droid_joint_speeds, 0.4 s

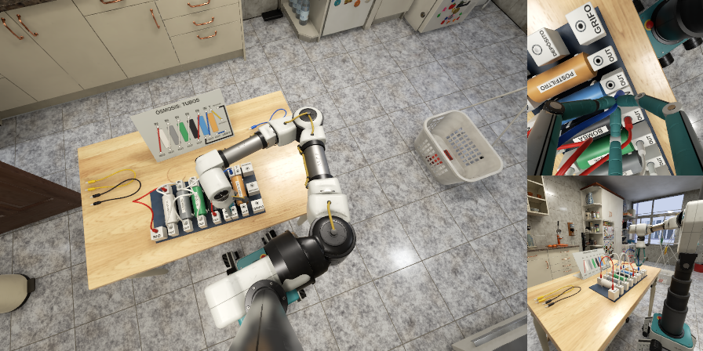R joints 80 27 -90 122 -102 91 160, 319 -1 146, 0 0 -100, -42 91 0, 3, tips 0 -6 201, 7 5 201, -8 5 200. Torso joints 382. Base. Camera 46 -30 1121, 32 -16 -93, -44 -90 0

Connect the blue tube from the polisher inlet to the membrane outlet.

[-0.05, 0.12, -0.04, -0.03, -0.07, -0.06, -0.13, 0.86, 0.000, 0.000, 0.000, 0.000, 0.000, 0.000, 0.000, 0.000, 0.000, 0.000, 0.000, 0.000, 0.000]
